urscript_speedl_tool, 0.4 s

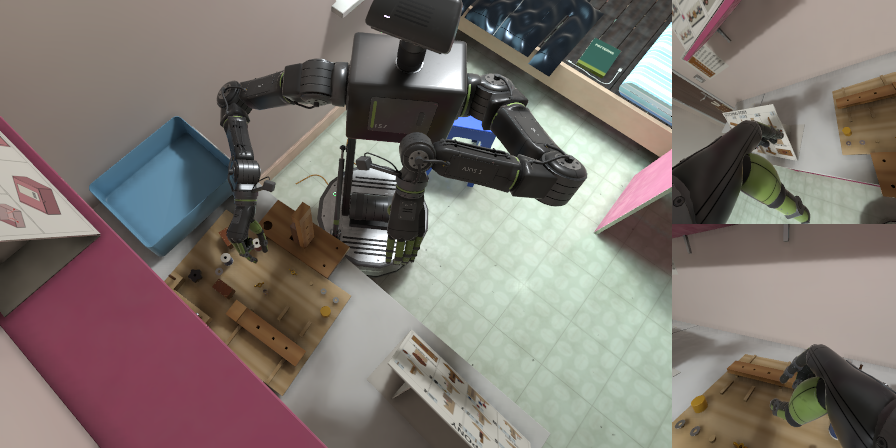R -201 1098 336, 40 75 -53, -57 -25 -78, 14, tips 15 26 125, 15 67 126, 6 44 75, -10 40 66, -22 39 60. L 138 909 323, 0 100 0, 11 0 99, 96, tips 15 12 123, 21 -106 124, 4 -106 125, -13 -107 122, -28 -104 102. Base. Camera 1261, 1 93 36, 100 -1 0

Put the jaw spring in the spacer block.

speedl(in_tool([-0.065, 0.057, 0.192, 0.05, -0.03, 0.65]), a=5) # right
rq_move(218) # right
set_thumb([0.000, 0.000, 0.000]) # right
set_index([0.000, 0.000, 0.000]) # right
set_middle([0.000, 0.000, 0.000]) # right
set_ring([0.000, 0.000, 0.000]) # right
set_little([0.000, 0.000, 0.000]) # right
speedl(in_tool([0.000, -0.001, 0.000, 0.00, 0.00, 0.00]), a=5) # left
rq_move(0) # left
set_thumb([0.000, 0.000, 0.000]) # left
set_index([0.000, 0.000, 0.000]) # left
set_middle([0.000, 0.000, 0.000]) # left
set_ring([0.000, 0.000, 0.000]) # left
set_little([0.000, 0.000, 0.000]) # left
set_base([0.000, 0.000, 0.000])
